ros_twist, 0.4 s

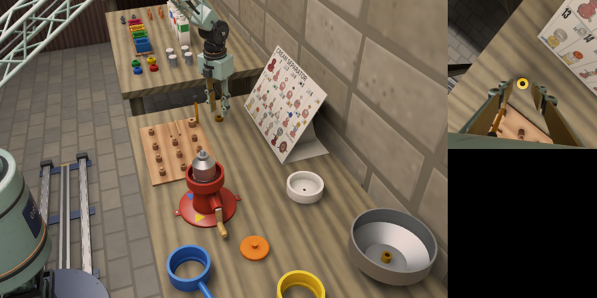R 832 411 48, 0 -1 -100, 57 -82 1, 52. Camera 487 -977 974, 20 76 -62, 96 -28 -4

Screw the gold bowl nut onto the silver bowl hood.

twist: {linear: {x: 0.003, y: -0.002, z: -0.032}, angular: {x: 0.00, y: 0.00, z: 0.00}}
gripper: {position: 0.052}
